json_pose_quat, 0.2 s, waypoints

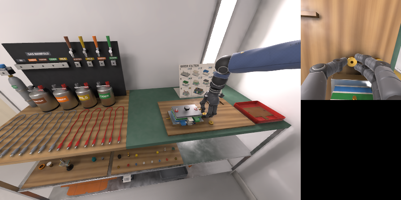R 773 -157 34, 0 0 -100, -88 -47 0, 18, tips 0 -20 176, 15 20 177, -15 20 178. Base. Camera 139 26 540, 76 28 -59, 35 -94 0
{"arm": {"position": [0.773, -0.157, 0.034], "rotation": [0.001, -0.856, 0.516, 0.003], "gripper": 0.018, "thumb": [0.000, -0.020, 0.176], "index": [0.015, 0.020, 0.177], "middle": [-0.015, 0.020, 0.178]}, "base": [0.000, 0.000, 0.000]}

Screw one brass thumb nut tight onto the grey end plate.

{"arm": {"rotation": [0.000, -0.856, 0.517, 0.003], "gripper": 0.002, "thumb": [0.000, -0.003, 0.168], "index": [0.015, 0.007, 0.172], "middle": [-0.015, 0.007, 0.173]}}
